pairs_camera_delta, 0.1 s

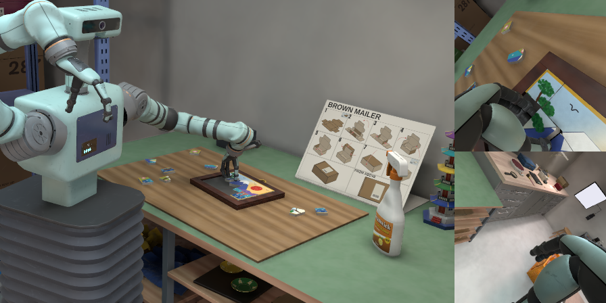R -283 -80 1255, -5 95 32, 90 18 -40, 81, tips 13 -10 103, 18 89 104, 3 90 105. L 17 98 2321, 10 98 20, 61 10 -79, 32, tips 13 -17 105, 18 -62 105, 4 -61 106. Base. Camera 874, 5 -95 -32

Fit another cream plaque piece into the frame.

R: position x=+0 y=+0 z=+0 | L: position x=+0 y=-1 z=+0 grip=+2 thumb thumb_x=+0 thumb_y=+1 thumb_z=+0 index index_x=+0 index_y=-1 index_z=+0 middle middle_x=+0 middle_y=-1 middle_z=+0 | base forward=+0 left=+0 turn_left=+0.0
